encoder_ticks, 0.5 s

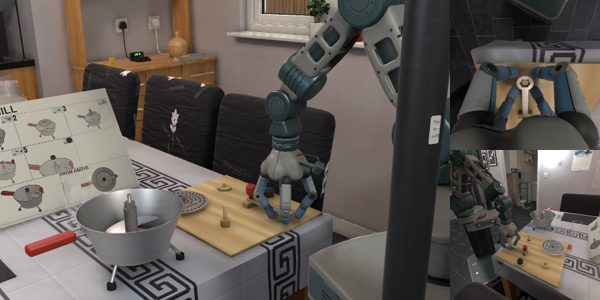R joints 29 -59 23 124 0 34 -38, 483 83 30, 0 0 -100, 37 93 0, 41, tips 0 -31 157, 30 0 156, 0 29 157, -30 0 156. Torso joints 527. Camera -532 543 550, 91 -28 -31, -31 -95 -3
2377,1373,2305,3457,2047,2430,1618,41,0,-31,157,30,0,156,0,29,157,-30,0,156,527

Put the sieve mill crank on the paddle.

2378,1372,2303,3459,2047,2428,1619,35,0,-27,157,27,0,157,0,27,157,-28,0,157,527
